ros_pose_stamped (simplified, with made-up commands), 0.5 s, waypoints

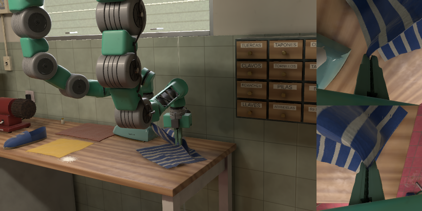R 405 -128 77, 1 0 -100, 35 -94 0, 3. L 520 132 99, 1 -1 -100, -94 -34 -1, 2. Base. Camera -844 -1056 579, 76 62 -20, 63 -78 -5
right_pose: {position: {x: 0.4051, y: -0.1281, z: 0.0773}, orientation: {x: 0.984, y: 0.178, z: 0.006, w: 0.001}}
right_gripper: {position: 0.0026}
left_pose: {position: {x: 0.5201, y: 0.1321, z: 0.0986}, orientation: {x: 0.817, y: -0.576, z: 0.006, w: 0.000}}
left_gripper: {position: 0.0018}
base: {forward: 0.0000, left: 0.0000, turn_left: 0.000}

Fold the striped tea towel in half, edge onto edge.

right_pose: {position: {x: 0.3234, y: -0.0934, z: 0.0403}, orientation: {x: 0.985, y: 0.174, z: 0.001, w: 0.001}}
right_gripper: {position: 0.0004}
left_pose: {position: {x: 0.4356, y: 0.1741, z: 0.0511}, orientation: {x: 0.819, y: -0.574, z: 0.001, w: -0.001}}
left_gripper: {position: 0.0000}
base: {forward: -0.0001, left: 0.0000, turn_left: 0.000}
